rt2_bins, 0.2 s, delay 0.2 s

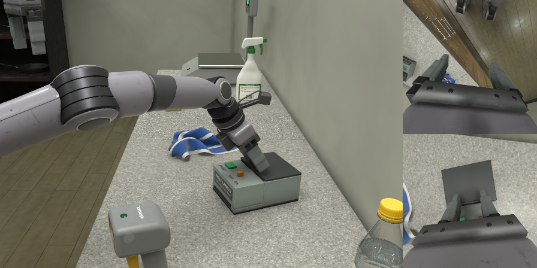R 637 -490 965, 50 -22 -84, -41 -91 0, 45. L 341 -27 1205, 0 0 -100, 0 100 0, 94. Camera -29 -960 1361, 66 65 -38, 70 -71 1

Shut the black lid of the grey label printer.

0 120 132 152 128 128 128 49 128 128 128 128 128 128 0
